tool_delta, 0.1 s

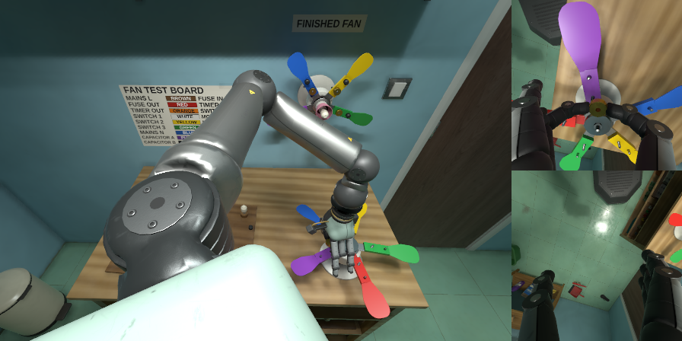R 538 331 -121, 0 100 0, -44 0 90, 126, tips 0 -75 145, 23 74 147, 0 74 147, -23 74 147. L 227 638 358, 0 100 -2, -21 2 98, 19, tips 0 21 129, 23 -84 142, 0 -16 130, -23 -84 142. Base. Head 64 42. Camera 783, 0 67 74, 100 0 0

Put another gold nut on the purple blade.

R500500500500500500500 L492490509500499503485t500497499i500500500m500505498r500500500 B500500500
